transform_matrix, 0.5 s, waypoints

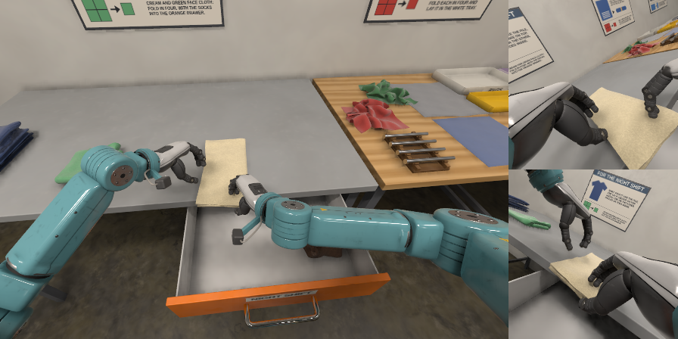R 515 6 839, 31 36 -88, 92 13 38, 36, tips 15 21 125, 21 72 125, 4 72 125. L 591 104 882, 16 -38 -91, -91 31 -28, 36, tips 15 -22 124, 21 -72 125, 4 -73 125. Base. Head -6 46. Camera 171 -8 1306, 69 -7 -72, -10 -99 0
right matrix: -0.253 0.917 0.309 0.515 0.922 0.132 0.363 0.006 0.292 0.377 -0.879 0.839; gripper: 0.036; thumb: 0.015 0.021 0.125; index: 0.021 0.072 0.125; middle: 0.004 0.072 0.125
left matrix: -0.395 -0.905 0.156 0.591 -0.871 0.315 -0.377 0.104 0.292 -0.285 -0.913 0.882; gripper: 0.036; thumb: 0.015 -0.022 0.124; index: 0.021 -0.072 0.125; middle: 0.004 -0.073 0.125
base: 0.000 0.000 0.000
head: -0.101 0.799

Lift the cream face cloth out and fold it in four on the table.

right matrix: -0.379 0.815 0.439 0.514 0.887 0.185 0.423 0.001 0.263 0.550 -0.793 0.834; index: 0.021 0.073 0.125; middle: 0.003 0.072 0.125
left matrix: -0.388 -0.838 0.383 0.517 -0.882 0.217 -0.418 0.095 0.267 -0.500 -0.823 0.856; index: 0.021 -0.073 0.126; middle: 0.004 -0.073 0.126
head: -0.102 0.801
